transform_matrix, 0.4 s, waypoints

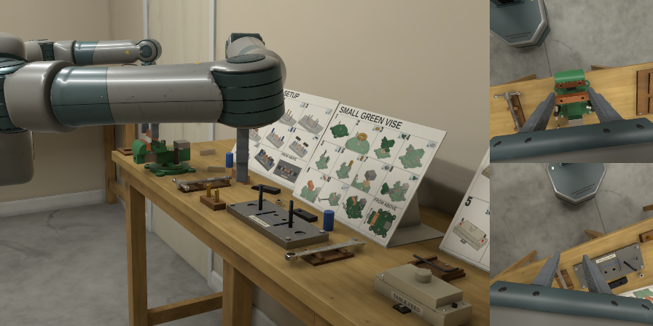R 525 -256 188, 0 0 -100, 50 87 0, 52. L 581 450 135, -1 0 -100, 0 100 0, 75. Base. Camera -81 -1322 535, 48 84 -26, 87 -49 2
right matrix: -0.865 0.501 -0.003 0.525 0.501 0.865 0.000 -0.256 0.002 -0.002 -1.000 0.188; gripper: 0.052
left matrix: -1.000 0.002 -0.007 0.581 0.002 1.000 -0.001 0.450 0.007 -0.001 -1.000 0.135; gripper: 0.075
base: 0.000 0.000 0.000

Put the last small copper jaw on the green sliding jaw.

left matrix: -1.000 0.008 0.000 0.582 0.008 1.000 -0.002 0.449 0.000 -0.002 -1.000 0.124; gripper: 0.065
base: 0.000 0.000 0.001
